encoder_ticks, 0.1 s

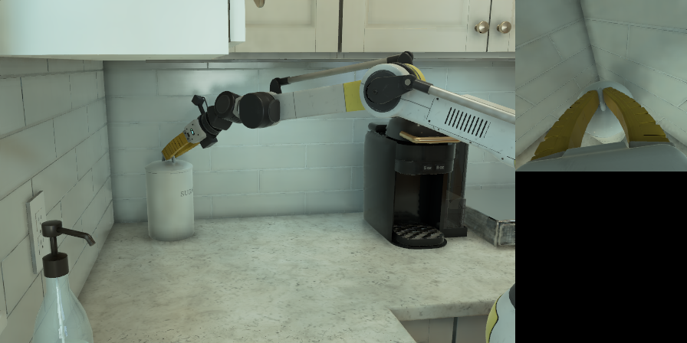R joints 5 73 100 18 35 158, 1042 -42 237, 83 10 -54, 12 -99 0, 7. Torso joints 243. Camera 5 896 487, 60 -77 -21, -79 -61 -1
2105,2880,3181,2251,2444,3850,7,243

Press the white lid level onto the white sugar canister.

2105,2880,3184,2252,2443,3850,47,243
